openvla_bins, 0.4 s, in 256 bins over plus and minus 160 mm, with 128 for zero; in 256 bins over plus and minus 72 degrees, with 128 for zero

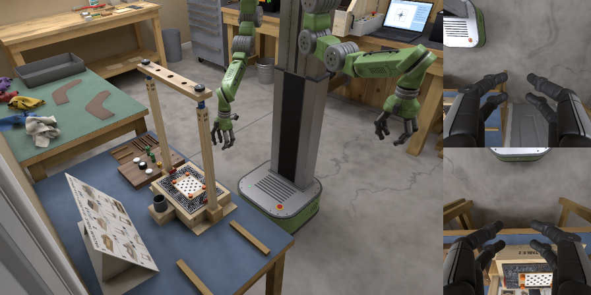R 2 -17 1490, -6 86 51, 65 42 -63, 42, tips 18 -29 147, 18 29 147, -18 29 146, -18 -29 146. L 554 -35 1001, 7 80 60, 65 42 -63, 30, tips 18 23 147, 18 -23 147, -18 -23 147, -18 23 146. Base. Camera 1663, -6 -80 -60

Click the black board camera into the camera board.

130 127 128 128 128 128 84 128 128 128 128 128 128 128 128 128 128 128 128 130 128 128 128 128 128 59 128 128 128 128 128 128 128 128 128 128 128 128 140 117 128
